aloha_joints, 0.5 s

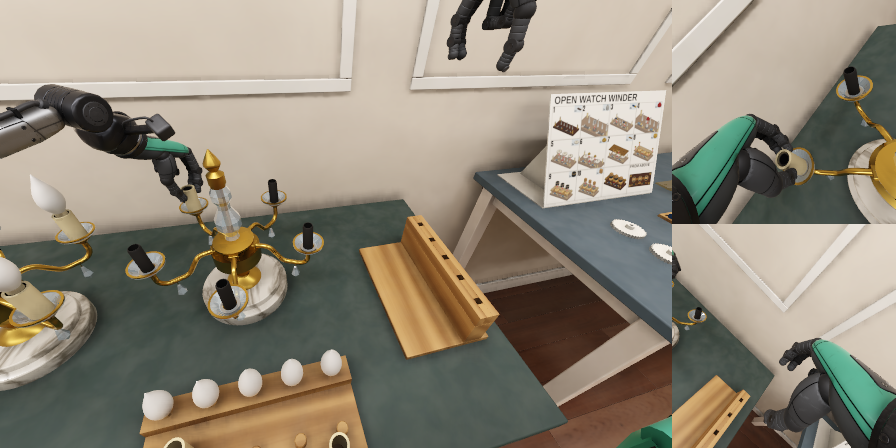R joints 137 63 -92 86 97 -86 13, 535 -331 465, 1 0 -100, 98 20 1, 66, tips 15 6 124, 24 87 125, 6 87 125, -10 40 66, -21 39 59. L joints 95 37 -81 71 82 -58 10, 679 149 200, -2 -5 -100, -91 42 0, 20, tips 15 -30 124, 24 -65 125, 7 -65 125, -10 -43 56, -22 -42 51. Torso joints 221. Base. Head -14 32. Camera 153 -22 520, 73 -21 -65, -24 -97 4
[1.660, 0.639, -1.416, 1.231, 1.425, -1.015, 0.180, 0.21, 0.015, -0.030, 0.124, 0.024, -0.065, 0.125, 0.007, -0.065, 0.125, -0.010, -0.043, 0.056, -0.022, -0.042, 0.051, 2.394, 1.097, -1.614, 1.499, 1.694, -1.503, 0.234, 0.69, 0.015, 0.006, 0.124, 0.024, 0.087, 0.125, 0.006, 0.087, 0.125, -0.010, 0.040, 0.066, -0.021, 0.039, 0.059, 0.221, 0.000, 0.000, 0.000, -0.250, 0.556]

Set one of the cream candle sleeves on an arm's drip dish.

[1.682, 0.644, -1.413, 1.252, 1.400, -1.042, 0.245, 0.28, 0.015, -0.026, 0.124, 0.024, -0.069, 0.125, 0.007, -0.069, 0.125, -0.010, -0.044, 0.056, -0.021, -0.041, 0.052, 2.395, 1.098, -1.614, 1.500, 1.695, -1.503, 0.234, 0.69, 0.015, 0.006, 0.124, 0.024, 0.087, 0.125, 0.006, 0.088, 0.125, -0.010, 0.040, 0.066, -0.021, 0.039, 0.060, 0.221, 0.000, 0.000, 0.000, -0.250, 0.556]
